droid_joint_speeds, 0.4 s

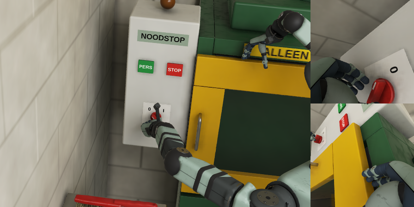R joints 163 11 40 56 77 -51 -55, 505 -204 1406, 0 0 -100, 100 0 0, 81, tips 13 -10 103, 18 89 104, 3 90 105, -11 90 102. L joints 94 15 76 54 20 7 39, 771 10 1098, 50 -86 -12, -68 -47 56, 32, tips 13 -17 105, 18 -61 105, 3 -62 105, -10 -62 102. Torso joints 775. Camera -554 1201 2073, 67 -60 -45, -64 -77 8

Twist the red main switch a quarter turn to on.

[0.00, 0.01, 0.00, 0.00, 0.00, 0.00, 0.00, 0.00, 0.000, 0.000, 0.000, 0.000, 0.000, 0.000, 0.000, 0.000, 0.000, 0.000, 0.000, 0.000, -0.03, -0.18, -0.02, -0.30, -0.02, -0.12, -0.03, 0.78, 0.000, -0.013, 0.000, 0.000, 0.018, -0.001, 0.000, 0.016, 0.000, 0.000, 0.016, 0.000, 0.000]
